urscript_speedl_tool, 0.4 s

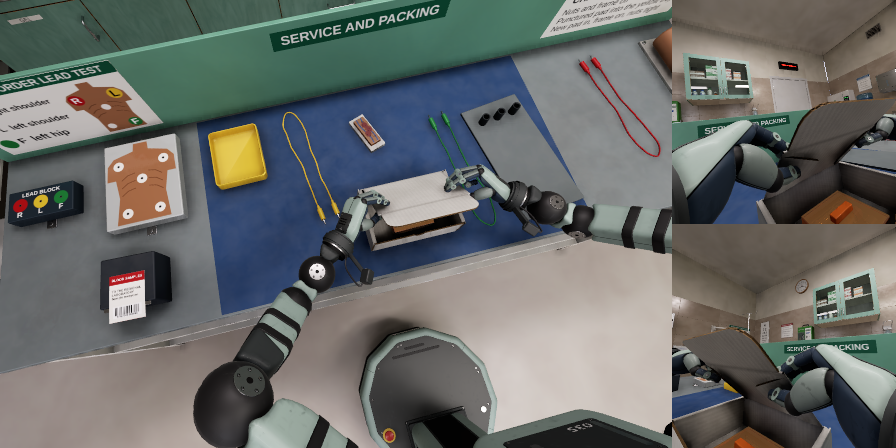R 232 642 274, -92 36 -13, -33 -57 75, 2, tips 11 30 104, 21 44 105, 7 46 104, -8 36 47. L 87 641 238, 76 50 42, 7 58 -81, 4, tips 11 -29 104, 20 -45 105, 8 -46 105, -8 -36 47. Base. Camera 779, -2 95 30, 100 2 0

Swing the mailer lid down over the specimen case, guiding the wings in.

speedl(in_tool([0.000, 0.000, 0.000, 0.00, 0.00, 0.00]), a=5) # right
rq_move(254) # right
set_thumb([0.000, 0.000, 0.000]) # right
set_index([0.000, 0.000, 0.000]) # right
set_middle([0.000, 0.000, -0.002]) # right
set_ring([0.000, 0.000, 0.000]) # right
speedl(in_tool([-0.021, 0.004, -0.032, 0.00, 0.00, 0.00]), a=5) # left
rq_move(216) # left
set_thumb([0.001, 0.014, -0.001]) # left
set_index([0.001, -0.017, -0.001]) # left
set_middle([0.001, -0.018, -0.001]) # left
set_ring([0.000, 0.001, 0.003]) # left
set_base([0.000, 0.000, 0.000])
